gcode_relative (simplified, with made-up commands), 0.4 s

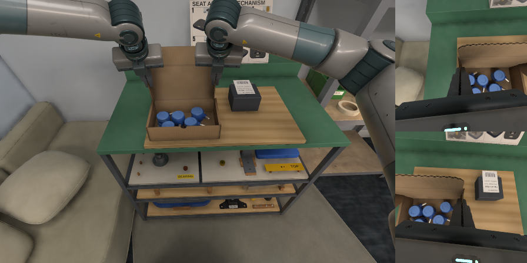R 704 -102 204, 50 -5 -87, -12 -99 -2, 2. L 705 134 204, 50 5 -86, 12 -99 1, 2. Base. Camera 126 -14 549, 69 -3 -72, -5 -100 -1

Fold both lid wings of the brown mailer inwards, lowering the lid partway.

T1 G91 G1 X-29.9 Y-0.6 Z-21.8 A1.4 B-5.7 C0.8 S3.6
T2 G91 G1 X-28.9 Y0.3 Z-22.4 A-1.3 B-5.6 C-0.4 S4.5
